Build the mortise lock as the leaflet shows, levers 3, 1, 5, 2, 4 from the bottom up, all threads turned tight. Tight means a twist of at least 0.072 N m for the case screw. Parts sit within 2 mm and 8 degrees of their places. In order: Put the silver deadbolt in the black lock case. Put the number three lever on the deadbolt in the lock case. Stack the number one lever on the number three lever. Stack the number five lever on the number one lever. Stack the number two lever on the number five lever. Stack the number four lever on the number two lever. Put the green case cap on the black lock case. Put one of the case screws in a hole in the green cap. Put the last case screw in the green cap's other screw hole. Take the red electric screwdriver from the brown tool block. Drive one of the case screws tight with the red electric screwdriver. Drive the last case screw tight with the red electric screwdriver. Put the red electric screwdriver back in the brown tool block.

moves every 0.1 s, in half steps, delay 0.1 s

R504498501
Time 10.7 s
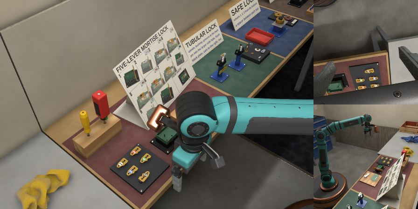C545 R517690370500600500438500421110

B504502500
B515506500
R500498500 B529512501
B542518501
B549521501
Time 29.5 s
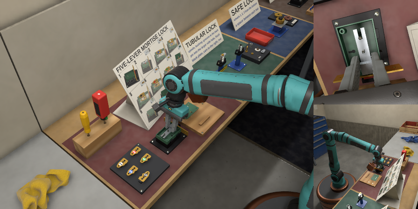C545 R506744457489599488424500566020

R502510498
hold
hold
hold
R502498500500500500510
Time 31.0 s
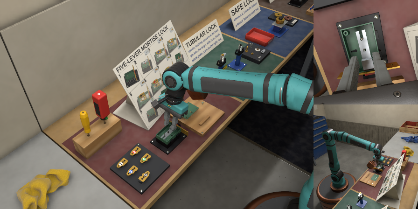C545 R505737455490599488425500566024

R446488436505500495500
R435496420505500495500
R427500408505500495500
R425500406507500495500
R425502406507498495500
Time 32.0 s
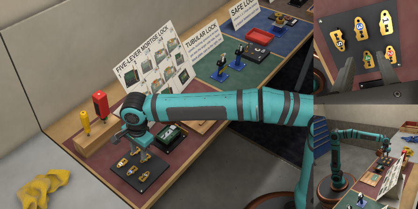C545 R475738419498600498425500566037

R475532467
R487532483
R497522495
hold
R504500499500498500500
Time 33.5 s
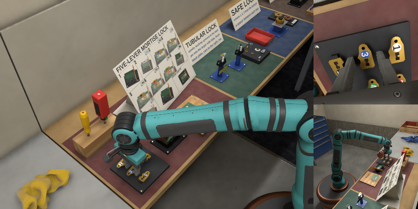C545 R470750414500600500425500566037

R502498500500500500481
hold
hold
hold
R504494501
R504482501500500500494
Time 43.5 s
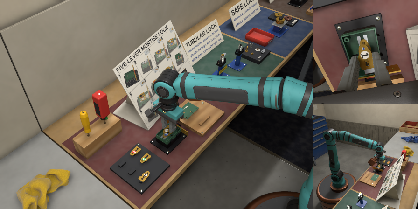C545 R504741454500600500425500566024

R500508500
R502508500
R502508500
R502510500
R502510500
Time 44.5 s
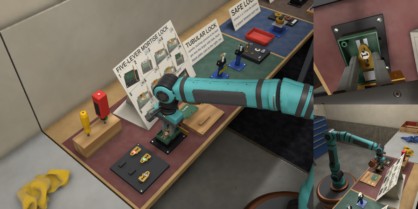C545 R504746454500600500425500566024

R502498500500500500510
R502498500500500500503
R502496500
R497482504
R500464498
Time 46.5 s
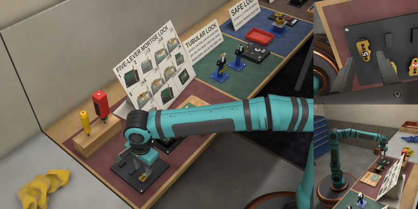C545 R481742407501600500422500562038

hold
hold
hold
R502508500500498502500
R504518499
R504524499
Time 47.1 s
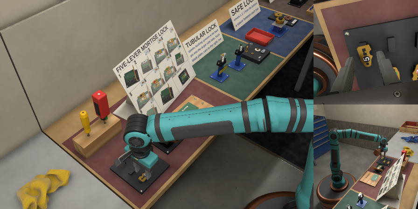C545 R480746406500600500421500562038

R504522501
R502514500
R502508500
hold
R502500500500500500480
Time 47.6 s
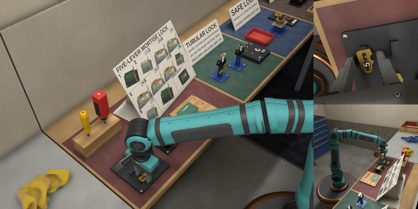C545 R481750406500600500421500561038

hold
hold
hold
R502494500
R502482500
R504466501500496500500
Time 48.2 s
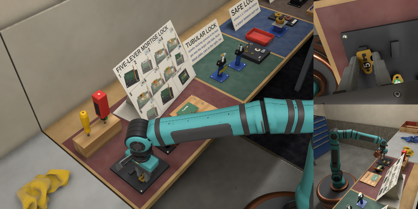C545 R481750406500600500421500561024

R504450501500468500500
R505442505500438500500
R511448518500418500500
R519460534500412500500
R524474547500408502500
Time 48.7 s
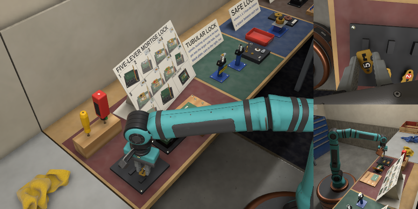C545 R481741407500600500406500534024

R527486553500406502500
R529494556502406502500
R531496558502406500500
R531496556502404500500
R531498556500404500500
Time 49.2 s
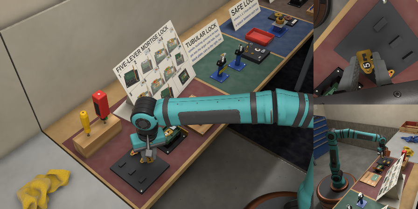C545 R487738420500600500410500456024

R531498556500404500500
R531498558500406500500
R531498558502406502500
R531498556500406502500
R531498556500404500500
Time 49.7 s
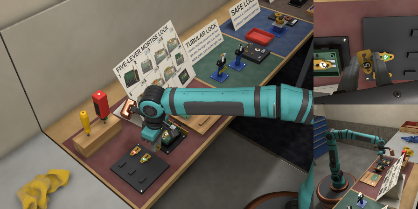C545 R493738432500600500457500410024

R531498556500404500500
R531498556502404500500
R531498556500406500500
R531500556500406500500
R529504556500408500500
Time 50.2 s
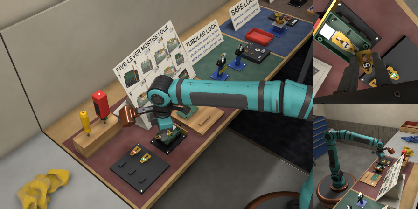C545 R499738444500600500530500405024

R524510547500424500500
R519512534500446500500
R511510518500470498500
hold
hold
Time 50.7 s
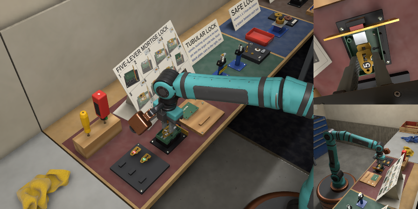C545 R504740454500600500574500433024

R502498498
hold
R502498498500500502500
R502502500
R504506501500498502500
R504510503
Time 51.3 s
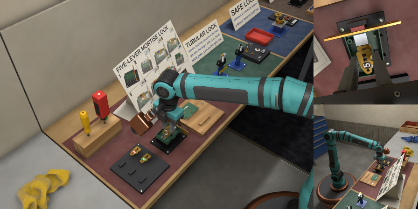C545 R504741454500600500575500434024

R502510500
R502510500
R502510498
R502512498
R502510498
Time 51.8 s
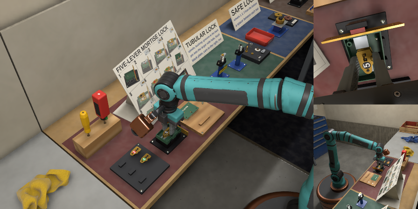C545 R504744454499600500576500435024

hold
R502502500
hold
hold
R502498498500500500510
R502498498500500500504
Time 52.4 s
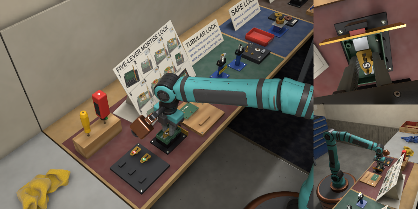C545 R504745454500600500576500435024

R500490500
R498476502
R497460495
R490448490
R475456481
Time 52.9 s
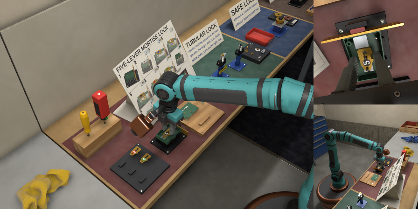C545 R504742454500600499576500435028

R456472472
R434488462500500500510
R415496451
R404502443
R403506440
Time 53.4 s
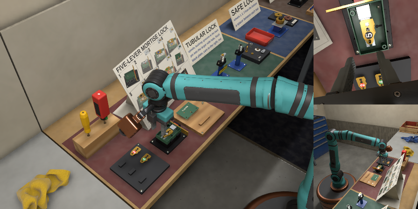C545 R490737446500600500576500435038

R414514448
R430524459
R452532471
R474534483500500502500
R489526492
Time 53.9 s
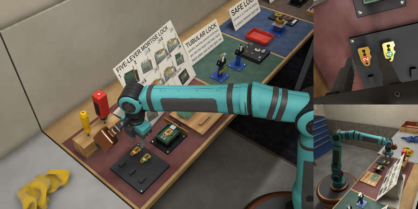C545 R473742436500600500576500435038

R498514498
hold
hold
hold
R504508503
R504520503
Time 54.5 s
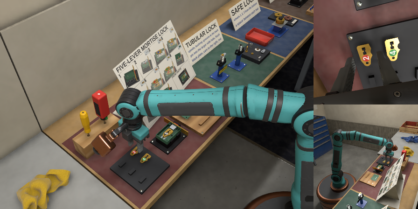C545 R472745435500600500576500435038

R504526503
R502522500
R502514498
R502508500
R502502500
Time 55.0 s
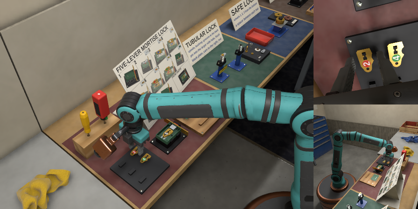C545 R472750436500600500576500435038

hold
hold
R502496500500500500480
hold
hold
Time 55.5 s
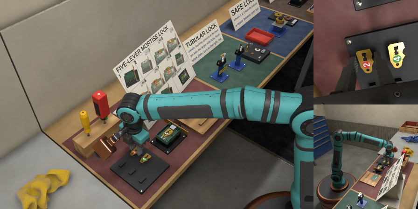C545 R472750436500600500576500435024

hold
R504490501
R504476501
R504458501
R504444501
R513444506
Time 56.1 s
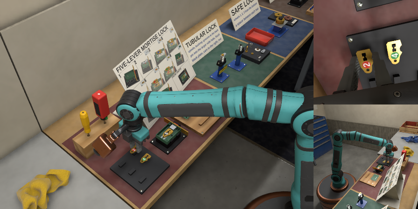C545 R473746436500600500576500435024

R528452515
R550466527
R572480539
R589490550
R600498556
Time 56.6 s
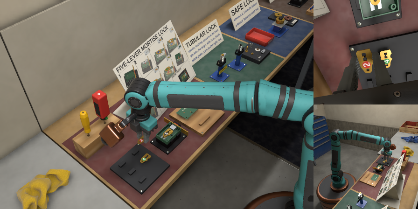C545 R482738441499600500576500435024

R600502556
R594504553
R576508542
R552512529
R530512515
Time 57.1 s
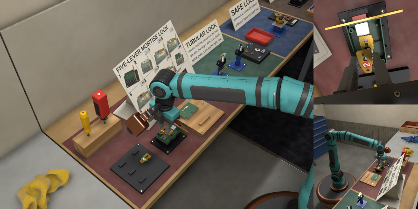C545 R502740453499600499576500435024

hold
R506500501
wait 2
R502500500
R502504500
R502508500
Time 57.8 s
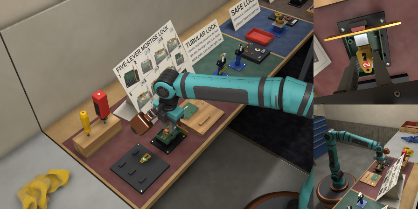C545 R504741454500600500576500435024

R500508498
R500508498
R502508498
R502508500
R502508500
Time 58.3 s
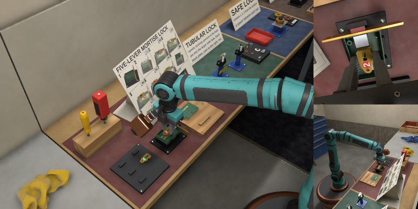C545 R504743454500600500576500435024

R502506500
hold
R502500498
hold
hold
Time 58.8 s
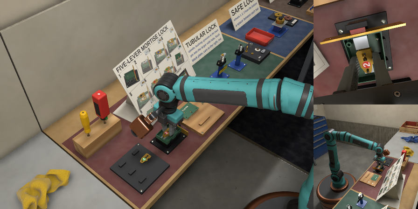C545 R504745454500600500576500435024

hold
R502498500500502500510
R502498500500502500504
R500490502502500500500
R498476502
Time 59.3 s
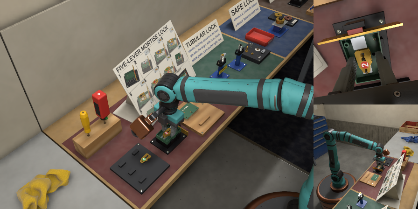C545 R504745454500600499575500434029

R499462494
R492450486
R482458475
R468474460
R455490442500500500510
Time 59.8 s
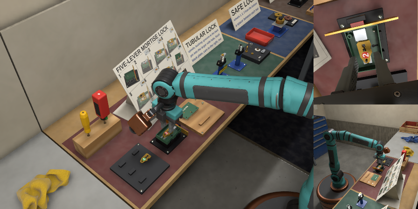C545 R502738452500600500576500434028

R442498425
R435502416
R433506415
R440514425
R454524439
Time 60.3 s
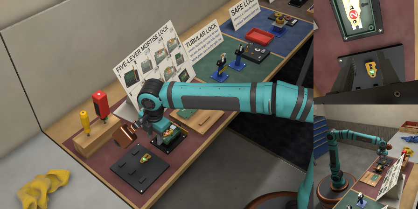C545 R490737436500600501576500434038

R469532458
R484534477
R493526491
R500514498
hold
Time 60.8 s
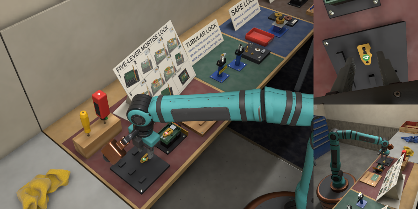C545 R482744427500600500576500434038

hold
hold
R502508500500502502500
R504520501
R504526503
R504522503
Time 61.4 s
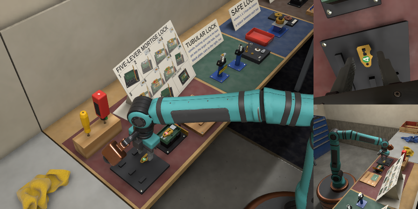C545 R482747427500600500575500434038

R502514500
R502508500
hold
hold
R502498500500500500480
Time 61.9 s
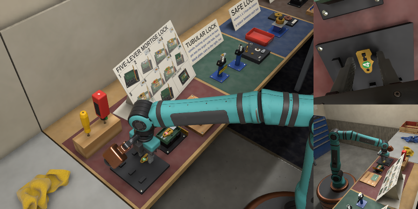C545 R482750427500600500575500434038

hold
hold
hold
R502494500
R504484501
R504468501
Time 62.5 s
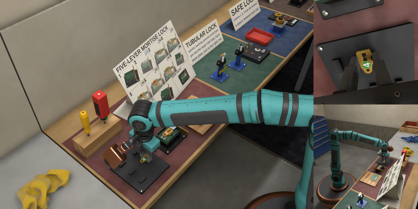C545 R482750427500600500575500434024

R504452501
R506442503
R514446515
R525456529
R542474550
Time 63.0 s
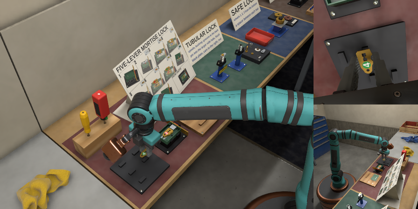C545 R483740429500600500575501434024

R555486566
R567494581
R572498586500500500500
R571502581
R563506572
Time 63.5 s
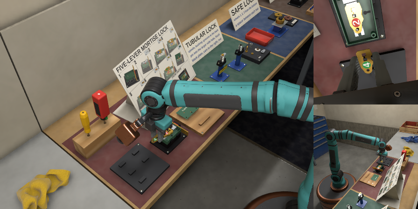C545 R495738443499600500575500434024

R546510553
R529512533
R514510515
hold
hold
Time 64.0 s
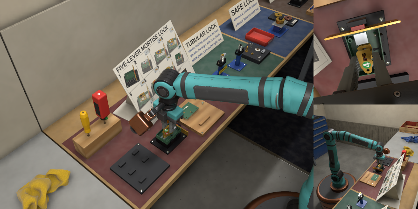C545 R504741454500600500575500434024

hold
R502500500
R502504500
R502508500
R502510498
R502510498
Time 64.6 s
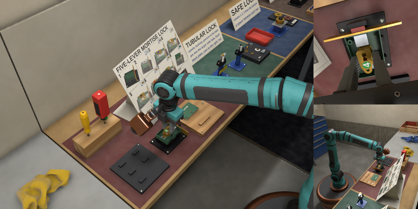C545 R504742454500600500575500434024

R502510498
R502508500
hold
hold
hold
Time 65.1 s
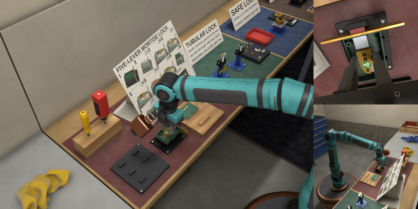C545 R504744454500600500575500434024

R502498498500500500510
R502498498500500500504
R500496502
R497482504
R504468503
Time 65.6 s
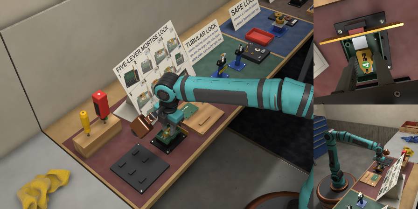C545 R504744454500600500575500434027

R510456510
R519456521
R529470542
R540484560500500500540
R553496580500500500540
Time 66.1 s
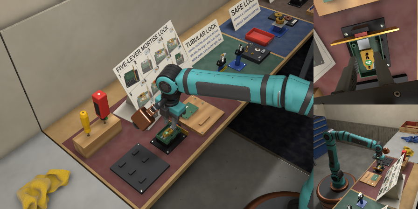C545 R507737459500600500575500434028

R565500592500500500540
R570504597
R568506597
R557516583
R545524567
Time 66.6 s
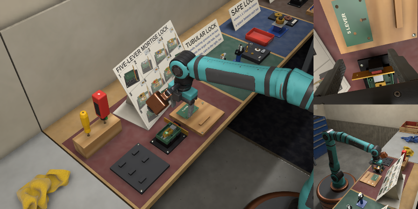C545 R521737480499600499575500434074

R529532542
R517530521
R507520507
hold
R502500498
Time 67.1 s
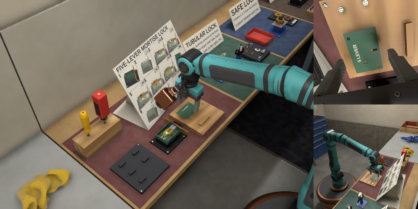C545 R526744488500600499575500434074

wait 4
R500498498
hold
hold
R500510498
R500520500
